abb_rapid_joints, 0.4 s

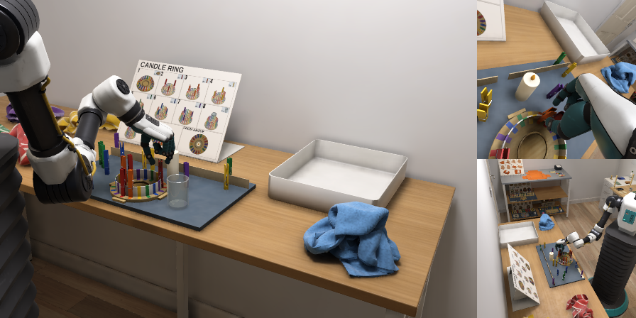R joints 14 7 95 -31 -97 77, 447 -381 98, 9 -2 -100, 11 -99 3, 13, tips 15 27 124, 16 67 125, 6 44 72, -10 39 63, -21 39 58. Torso joints 461. Base. Camera -816 -521 586, 93 -5 -36, -4 -100 3
MoveAbsJ [13.9,7.4,95.2,-31.0,-97.2,77.0], vmax, fine, tool0;
g_MoveTo 13.2;
Set_thumb [15.1,27.2,124.2];
Set_index [15.8,66.8,125.3];
Set_middle [6.5,43.9,72.1];
Set_ring [-9.7,39.3,62.6];
Set_little [-21.3,38.9,57.6];
Set_torso [460.7];
Set_base [0.0,0.0,0.0];

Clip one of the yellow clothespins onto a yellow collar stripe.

MoveAbsJ [21.2,4.8,92.4,-32.2,-101.2,76.1], vmax, fine, tool0;
g_MoveTo 4.8;
Set_thumb [15.7,34.3,123.1];
Set_index [16.1,60.2,124.3];
Set_middle [6.4,43.4,73.4];
Set_ring [-9.7,39.7,66.0];
Set_little [-20.7,38.6,59.7];
